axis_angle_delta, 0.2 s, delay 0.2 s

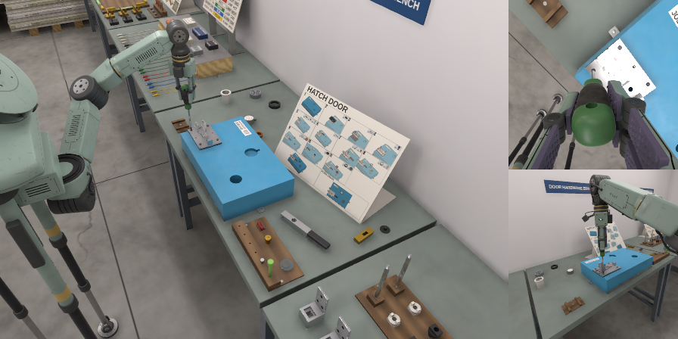R 695 289 264, 0 0 -100, 75 -66 0, 31. Base. Camera 349 -979 1042, 33 67 -67, 89 -45 0

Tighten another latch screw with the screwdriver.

position: 0.1 0.0 -0.2; rotation: 0.00 0.00 -1.00 55.5; gripper: 0.1
base: 0.0 0.0 0.0
